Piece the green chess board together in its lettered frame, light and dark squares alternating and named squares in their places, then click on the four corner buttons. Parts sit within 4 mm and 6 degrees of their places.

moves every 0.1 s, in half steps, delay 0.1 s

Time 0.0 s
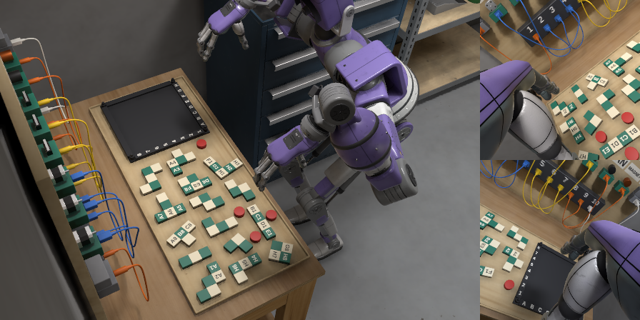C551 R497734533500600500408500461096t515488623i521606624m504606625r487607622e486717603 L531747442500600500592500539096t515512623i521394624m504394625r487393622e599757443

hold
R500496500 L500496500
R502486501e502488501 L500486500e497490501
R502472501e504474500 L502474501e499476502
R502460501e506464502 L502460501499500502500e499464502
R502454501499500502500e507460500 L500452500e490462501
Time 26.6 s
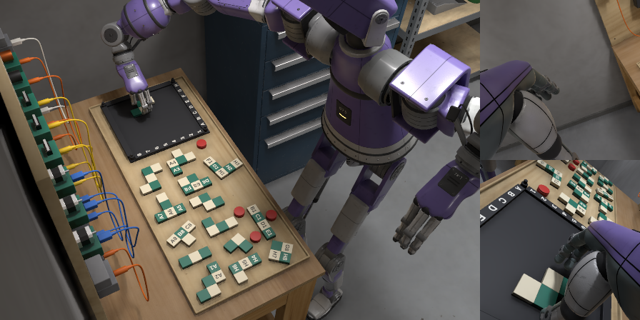C551 R431801551501600500547500412062t515508625i524585626m506585626r490540566e480718577 L589705382500600500576500565096t515512623i521394624m504394625r487393622e670694416

R529478421500520500500
R539484400500526500500
R546492385498532500500
R548496383498534500500
R554500380498534500500
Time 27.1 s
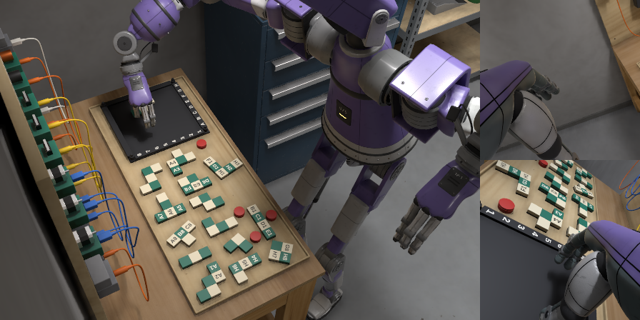C551 R440797527501600501526500404062t515508625i524585626m506585626r490540566e484714584 L589705382500600500576500565096t515512623i521394624m504394625r487393622e670694416

R556500380498534500500
R560500383500534500500
R561500387500532500500
R558500397498530502500
R557500403498528500500
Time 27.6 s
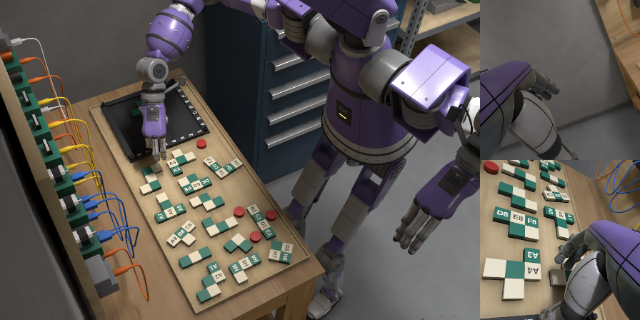C551 R455797497501600501497501400062t515508625i524585626m506585626r490540566e480715579 L589705382500600500576500565096t515512623i521394624m504394625r487393622e670694416

R558500411498528500500
R563502407500530500500e473532446
R565500404500530500500e474546434
R570500396498534500500e475554416
R572498397498534502500e479554402
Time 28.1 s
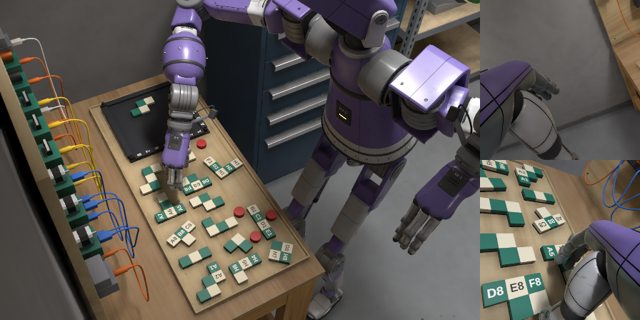C551 R472797471501600501471501404062t515508625i524585626m506585626r490540566e473724562 L589705383500600500576500565096t515512623i521394624m504394625r487393622e669694416

R578502397500534502500e483560385
R582504398500534502500e495562370
R584508402500534500500e510562362
R585512406500534500500e524558362
R582516416500530500500e538552370
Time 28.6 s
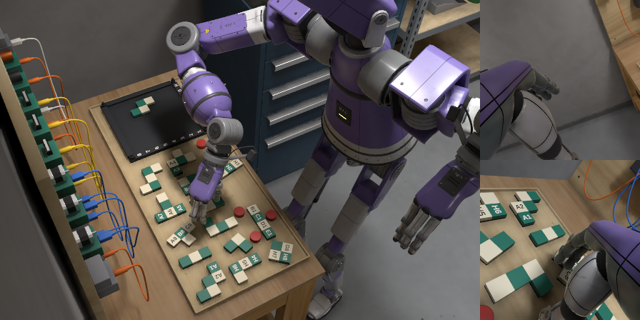C551 R492798445501600500443501418062t515508625i524585626m506585626r490540566e473740528 L589705383500600500576500565096t515512623i521394624m504394625r487393622e669694416

R563512434500524502500e539538400
R544512455500516502500e531526432
R526510475500508500500
R511504489
hold
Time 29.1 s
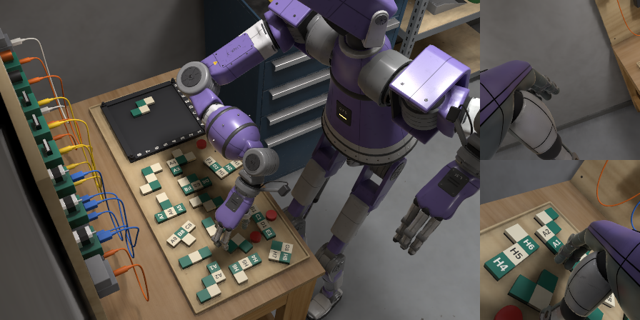C551 R505801431500600500430500428062t515508625i524585626m506585626r490540566e480746512 L589705382500600500576500565096t515512623i521394624m504394625r487393622e669694416

hold
R500512500498500502500
R500522502497500504500
R500528502
R500526500
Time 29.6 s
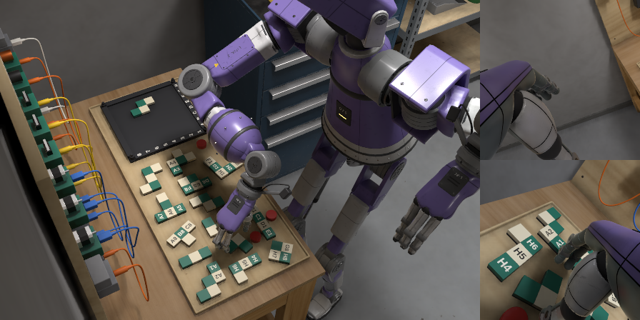C551 R505804431499600499430499428062t515508625i524585626m506585626r490540566e481748513 L589705382500600500576500565096t515512623i521394624m504394625r487393622e669694416

R500522500
R500516500
hold
hold
hold
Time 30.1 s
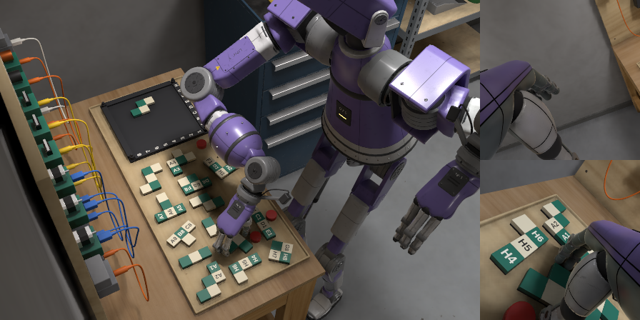C551 R505809431499600499430499428062t515508625i524585626m506585626r490540566e482750513 L589705382500600500576500565096t515512623i521394624m504394625r487393622e669694416

R500500500t500505500i500496500m500495500
Rt500510500
Rt500504500i500496500m500495500
Rt500504500i500495500m500495500
Rt500501500i500499500m500498500
Rt501508499i499497499m500497499r500500499
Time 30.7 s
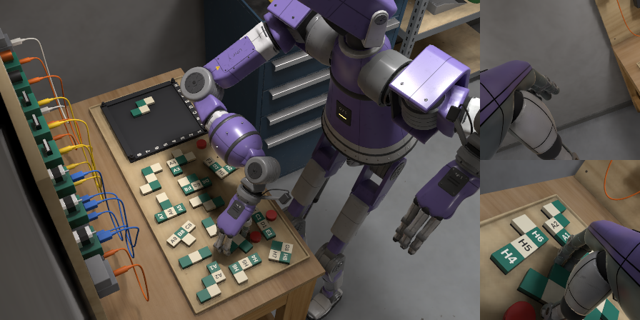C551 R505809431499600499430498428053t515512625i524580626m506580626r490540566e482750513 L589705382500600500576500565096t515512623i521394624m504394625r487393622e669694416

Rt501515498i499496499m500495498r500500497
Rt501516498i499494499m500494498
Rt501515498i500492500m500492499r500500497
Rm500491499r500500497
hold
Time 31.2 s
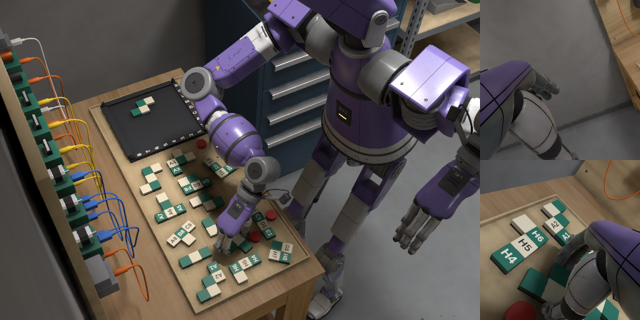C551 R505809431499600499430498428051t515515624i524580625m507580625r490540562e482750513 L589705382500600500576500565096t515512623i521394624m504394625r487393622e669694416

Rr500500497
hold
R500498500r500501497
R500492500
R500482500
R500470500r500501499
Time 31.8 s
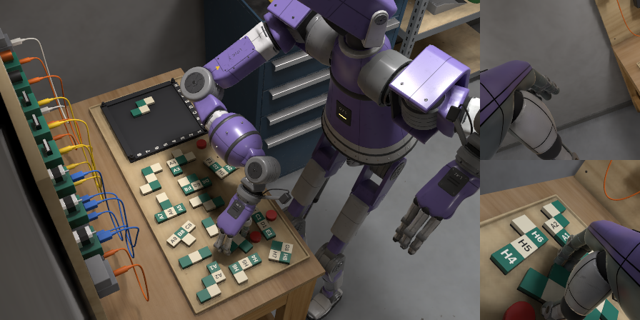C551 R505807431499600499430498428051t515514624i524580626m507580626r490541557e482749513 L589705382500600500576500565096t515512623i521394624m504394625r487393622e669694416

R500468500
R500470500e491482495
R500480500t500515498r500501499
R500490500
Ri500499499m499490497
